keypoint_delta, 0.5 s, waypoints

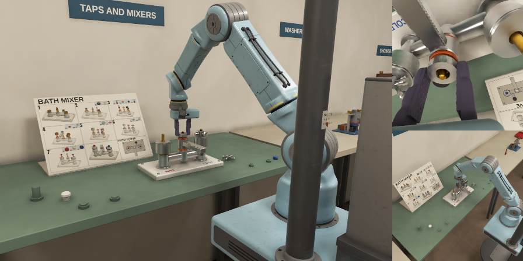R -64 253 1134, 0 100 0, -91 0 -41, 34. Base. Camera 397, 0 21 98, 100 -1 0

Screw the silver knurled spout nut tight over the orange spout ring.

R503501519467500465535500536 B500500500
